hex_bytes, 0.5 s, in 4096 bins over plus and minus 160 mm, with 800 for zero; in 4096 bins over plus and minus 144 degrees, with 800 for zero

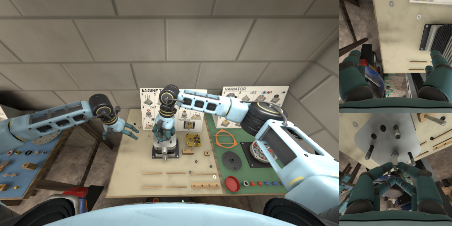R -33 498 246, -16 94 -31, 85 -3 -52, 7, tips 18 -12 130, 19 11 130, -19 6 128, -19 -5 128. L -244 523 268, 0 100 -1, 100 0 0, 112, tips 19 77 124, 19 -77 124, -19 -77 124, -19 77 125. Base. Head 0 52. Camera 1527, 0 79 62, 100 0 0

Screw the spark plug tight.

8707557DA9467E1B50FFF8008008008008008008008008008008008007FE7FC7FE800800800000800800800800800800800800800800800800800800800800800
